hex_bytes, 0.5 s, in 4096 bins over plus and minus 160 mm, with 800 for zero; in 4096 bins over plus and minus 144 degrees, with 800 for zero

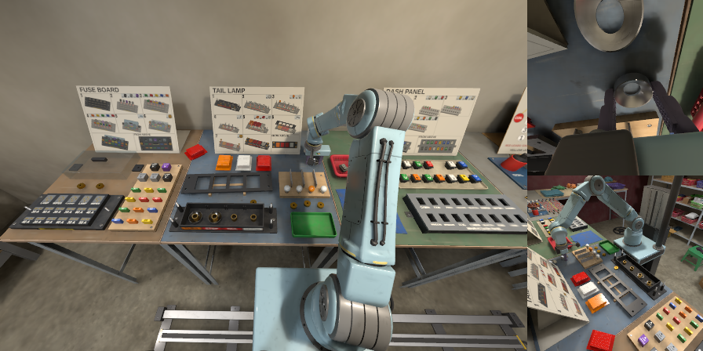R 209 598 604, -1 100 -1, 100 1 -2, 45. Base. Camera 615, 0 76 66, 100 0 0

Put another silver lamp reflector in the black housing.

75B73C435800800800834800800800
